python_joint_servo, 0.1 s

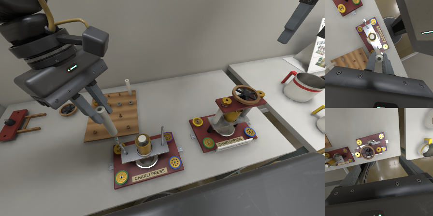R joints -1 147 20 108 -80 58 124, 357 -428 410, 0 0 -100, 0 -100 0, 110. L joints 141 23 -99 127 -48 48 -96, 313 66 318, -16 -19 -97, -77 64 0, 18. Torso joints 667. Base. Camera 123 -19 538, 61 -15 -78, -24 -97 0
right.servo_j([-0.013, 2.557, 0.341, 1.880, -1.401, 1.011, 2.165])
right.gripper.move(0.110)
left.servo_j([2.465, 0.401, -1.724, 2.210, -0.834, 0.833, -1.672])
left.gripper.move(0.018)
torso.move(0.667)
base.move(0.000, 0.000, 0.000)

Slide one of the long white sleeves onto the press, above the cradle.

right.servo_j([-0.012, 2.556, 0.341, 1.881, -1.401, 1.010, 2.165])
left.servo_j([2.452, 0.400, -1.707, 2.232, -0.825, 0.822, -1.652])
left.gripper.move(0.011)
